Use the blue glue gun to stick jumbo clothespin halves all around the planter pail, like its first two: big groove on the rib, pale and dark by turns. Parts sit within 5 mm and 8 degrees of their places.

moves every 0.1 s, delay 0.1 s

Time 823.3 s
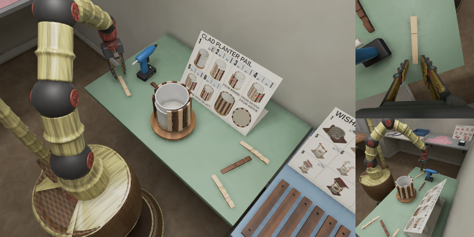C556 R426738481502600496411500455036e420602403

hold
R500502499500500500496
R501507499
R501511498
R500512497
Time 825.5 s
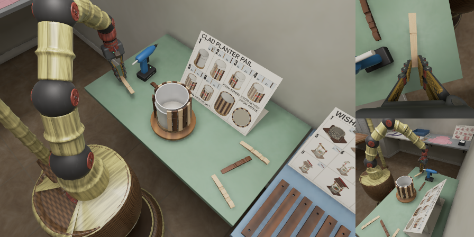C556 R429738475509598485415500448018e419603405

R529495454474482477500
R528495453476482475500
R528495454477482473500
R528495454479481471500
R528495455481481470500
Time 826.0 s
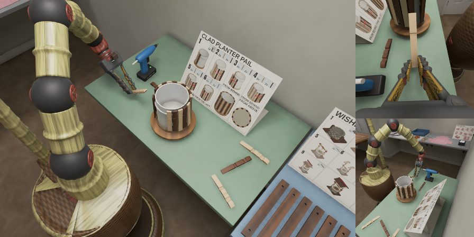C556 R443736452553573456435500424018e411610412

R528495455483482469500
R528495457485482469500
R528495462488484472500
R527496467491487477500
R522498478495492486500
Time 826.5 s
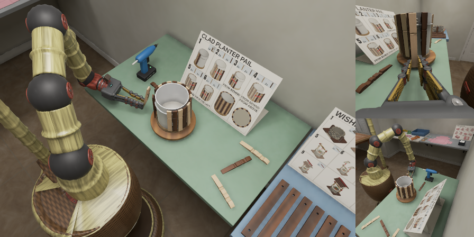C556 R458734430591520464463500407018e401624419

R515499487498496493500
R507498495
hold
R500498498
hold
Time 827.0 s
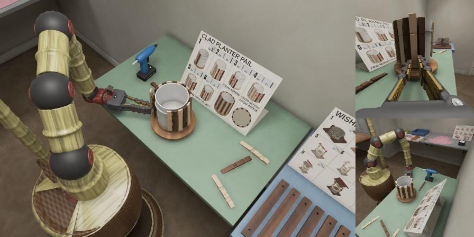C556 R466734422596501473473500404018e403630422

R501499498
R503500497
R505501496500499500500
R505501495
R505500496500500499500
R504499497
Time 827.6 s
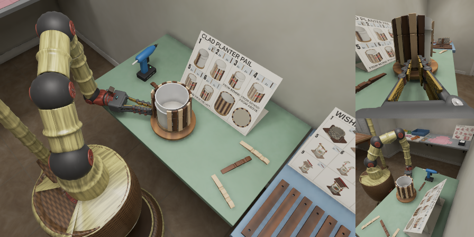C556 R468734421596501474474500404018e404630422

R503499498500500500500
hold
R501499498
R502499498
hold
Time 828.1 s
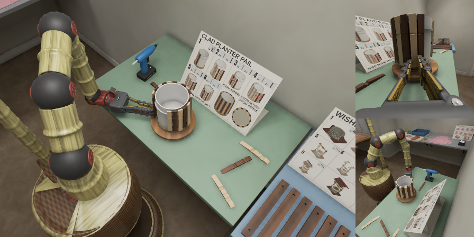C556 R469735420596501474474500404018e405631422

R501498499
R501498499
R502498498
hold
hold
hold
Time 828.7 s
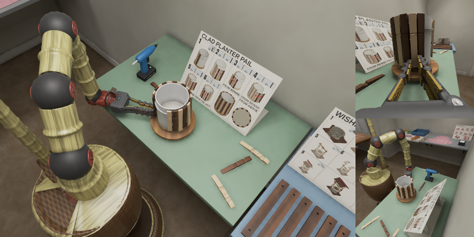C556 R470735420596501474474500404018e406631422

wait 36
R500499499500500500509
Re499500507
hold
hold
hold
hold
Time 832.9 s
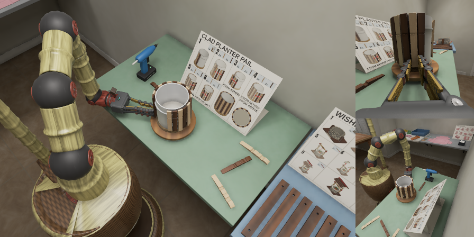C556 R470735420596501474474500404025e405631423

R499498499
R497498500
R490498501
R481498504
R476498505
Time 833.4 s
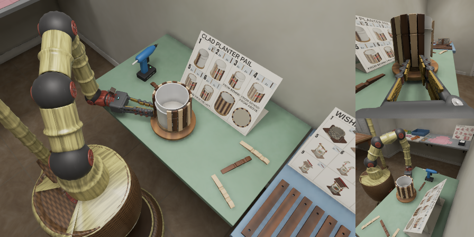C556 R469735421596500474474500404028e404631423

R478498505
R486499503
R494499500
hold
hold
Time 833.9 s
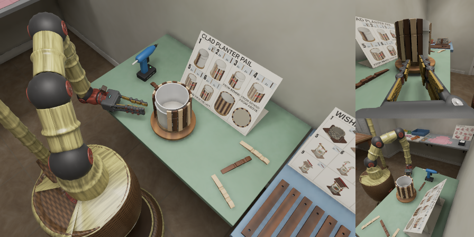C556 R459735423596501474474500404028e397631423

hold
R499491495501503504472
R499481489503506510500
R498467481507510517500
R497458474509514522500
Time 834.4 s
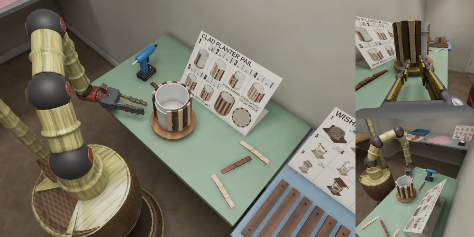C556 R459732421595507470470500405028e399625418

R495452471511517525500
R495451471513519526500
R496451472516520526500
R499451474519521527500
R506458480521521527500
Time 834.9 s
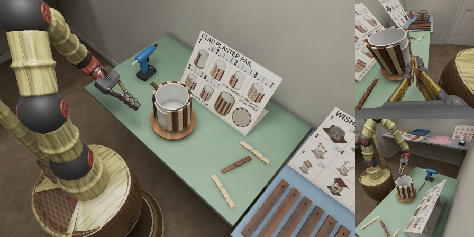C556 R457709408571553453445501417000e413588377

R515470490523521526500
R522480499525521524500
R526486505526521521500
R527489507527520518500
R525494506526518514500
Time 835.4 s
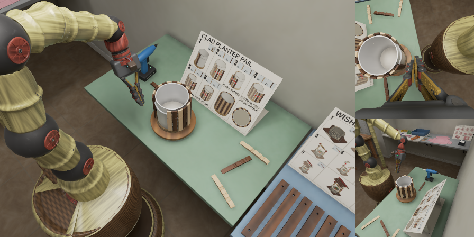C556 R466695404520593469418499443000e418577341

R521501505522515510500
R514509503515511506500
R507516503508507502500
R500517503502506500500
R497511504500507499500
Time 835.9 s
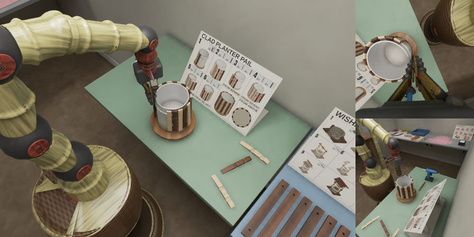C556 R475696407499600499407499464000e417577337

R497504504500508499500
R498500504500509500500
R498499506500511500500
R499499509500514500500
R499499511501516500500
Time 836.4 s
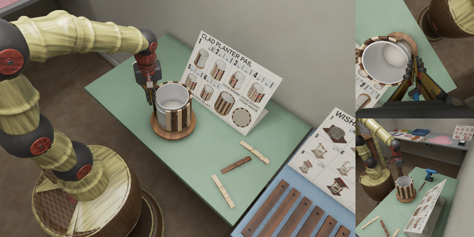C556 R474700409500600500402500478000e419578339

R499499512501517500500
R500498512500517500500
R501498512500517500500e508498512
R502499511501516500500
R501499508501513500500
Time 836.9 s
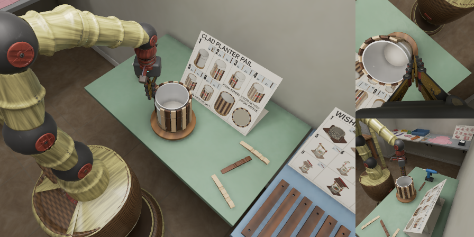C556 R474701417500600500401500511000e422578344

R501499505500510500500
R501498503500506500500
R500497501501503500500
R500495498
R500489497
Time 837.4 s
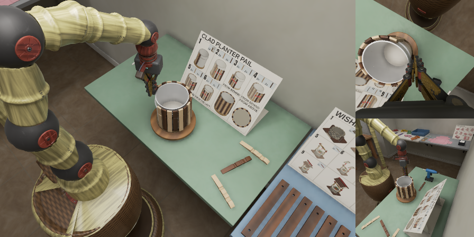C556 R475701420500600500404500526000e424577346

R501480497
R506472501
R516467507
R527466514
R537468520
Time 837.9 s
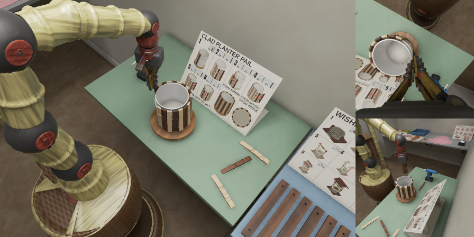C556 R477690421500600501404500526000e422577344

R542470523
R542472523
R535475519
R525482513
R515489507500500499500
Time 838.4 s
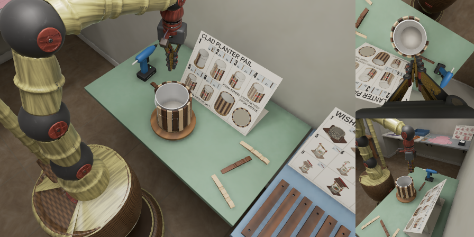C556 R496676432499600500404499526000e432578355

hold
hold
R500499498
R501498499
R503500497500503500540
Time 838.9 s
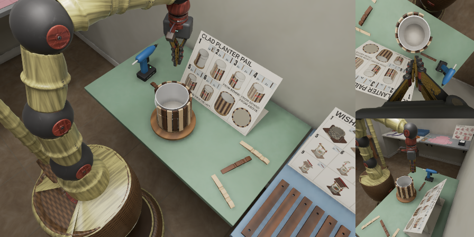C556 R501673435500600500404500526000e434579357

R507504493500510500500
R514510486500521500500
R523516479500534500500
R529521473500543500500
R533523470500548499500
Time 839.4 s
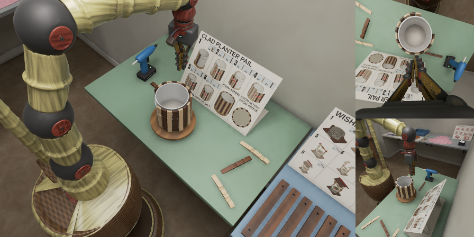C556 R507677430500600500415500553002e437580357

R534524469500551499500
R534524469500552499500
R534524469500551499500
R533525469500551499500
R534525469499551499500
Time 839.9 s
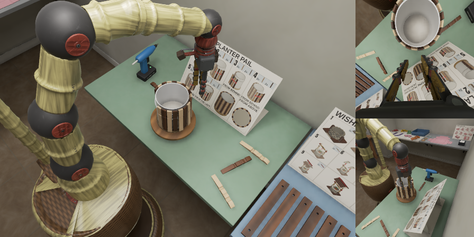C556 R523689416499600500481499598039e446582357

R534524469499551499500
R534524469500551499500
R534524469500551499500
R534524469499551499500
R534525470499551499500
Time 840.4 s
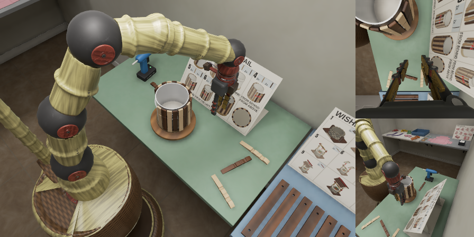C556 R542704399499600501574500568040e459587357

R533525471499551499500
R533524470499551499500
R533524470499551499500
R533525470499552498500
R533525471499551498500
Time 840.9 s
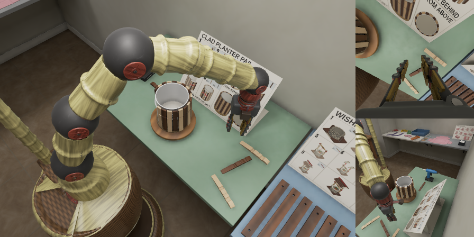C556 R560718383498600500598502482040e475596355

R533524472499550499500
R529525475500544499500
R522526480500534498500
R513524487499522498500
R505517495499511499500
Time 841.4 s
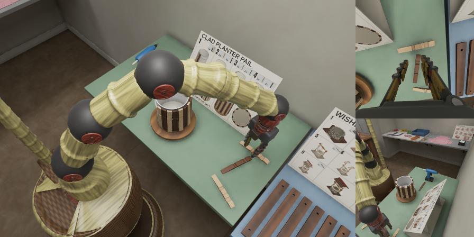C556 R576732369499600501553501416040e490606351

R501509499
R499503500
hold
hold
hold
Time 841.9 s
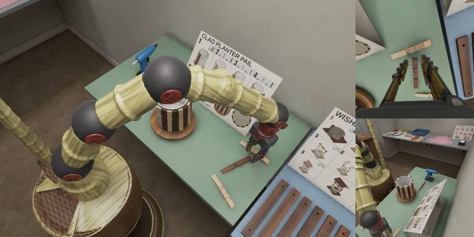C556 R578738368499600500545500411040e493610351

hold
hold
R498498502
hold
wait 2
R498503500500500500490
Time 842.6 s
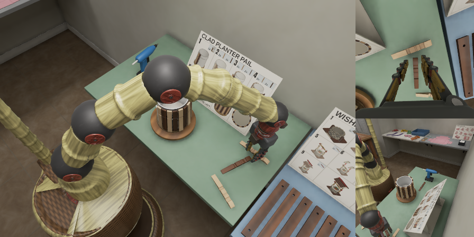C556 R578738368500600500545500411040e493609351

R497508500
R497513500
R498515500
R498513500
R498508500
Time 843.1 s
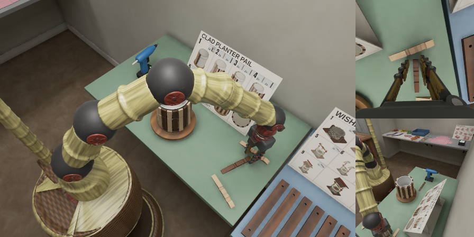C556 R577744368499600500545500411030e494612351

R499502500
hold
R499498500500500499487
hold
hold
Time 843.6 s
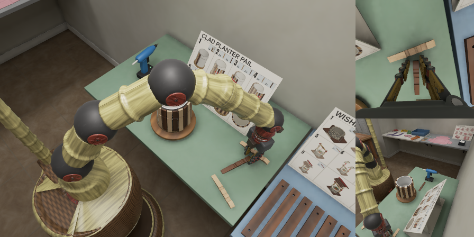C556 R577746368500600500545500411030e495613351

hold
hold
hold
hold
hold
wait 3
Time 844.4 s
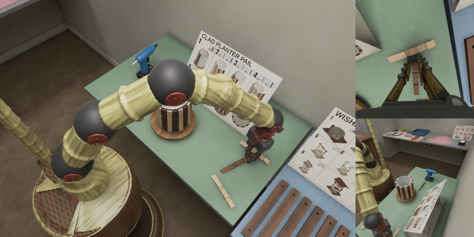C556 R577746368500600500545500411019e495613352

hold
R499492500
R497484501
R491471504501498499500
R481462508501495498500
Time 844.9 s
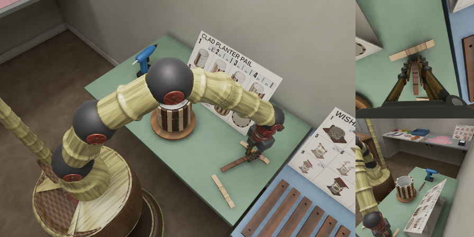C556 R577742369500600500545500411019e494611351

R469457515502492496500
R458458521503490495500
R453458523504488495500
R451458524504488496500
R451458524504488496500
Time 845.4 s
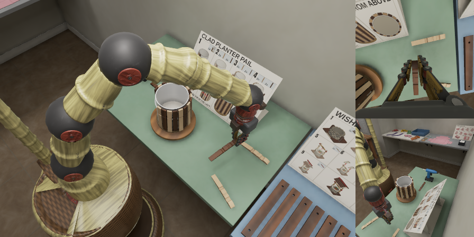C556 R558721378509599506560500420019e472594351

R451459525504487496500
R451459525505487496500
R451458525506487497500
R451458525506488497500
R451458525506488497500
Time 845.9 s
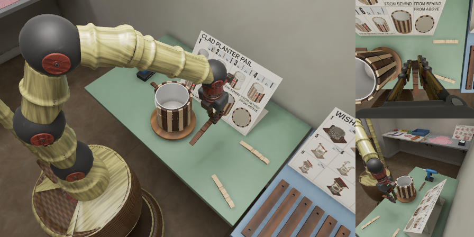C556 R533700391515597517576499435019e441581346

R451458525506487497500
R451458525506487498500
R451458524506487498500
R452458524506487498500
R452459525507487499500
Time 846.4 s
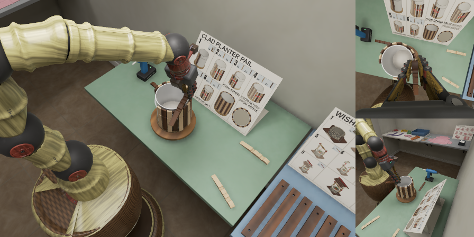C556 R507679404517594529588499453019e414577334

R452464527507487499500
R453477531507486499500
R455491536508486499500
R456508541509485500500
R457518544509484500500
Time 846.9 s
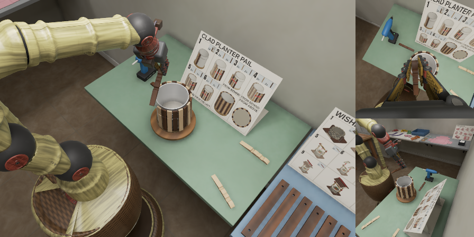C556 R483668421512589544597499475019e401579322

R457523546509484500500
R457523546509485500500
R456523545510485501500
R456524545510485501500
R456524545510484502500
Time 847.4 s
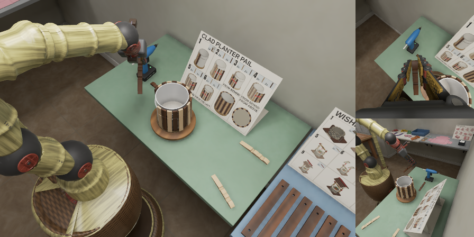C556 R463679443501582557600499499019e409579325

R457523545509484502500
R457523545509485502500
R457523545510485503500
R456523545510485504500
R458523543511485504500
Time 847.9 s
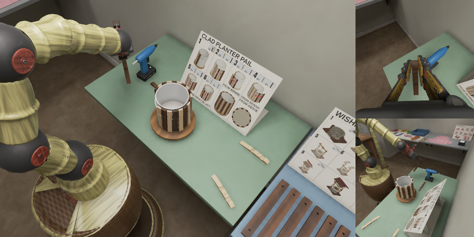C556 R438693470480572566596500529019e419583342

R465524535516487507500
R474525525521490510500
R485525513528495514500
R495523504534498516500
R503519498531501515500
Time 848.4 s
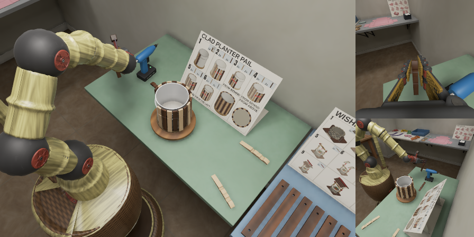C556 R423707484458541581589501546019e425600359

R505514497524502511500
R503507498514501507500
hold
R501498498
hold
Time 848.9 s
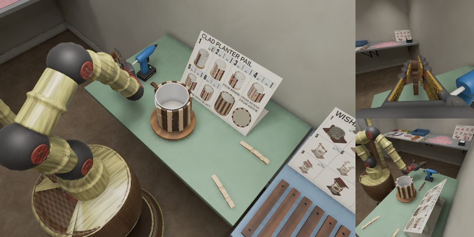C556 R424712484455511589589500545019e432617370

hold
hold
hold
R501498498
hold
R501498498
